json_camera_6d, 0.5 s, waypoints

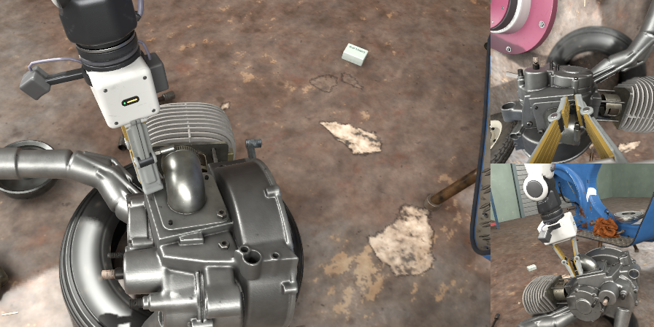R -128 16 664, 9 74 67, -43 -58 69, 13. Camera 871, 10 -60 -79
{"arm": {"position": [-0.128, 0.016, 0.664], "rotation": [-0.899, 0.353, -0.261, -0.429, -0.578, 0.695], "gripper": 0.013}}

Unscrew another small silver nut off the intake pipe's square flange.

{"arm": {"position": [-0.128, 0.010, 0.671], "rotation": [-0.960, -0.107, 0.257, 0.271, -0.574, 0.773], "gripper": 0.028}}
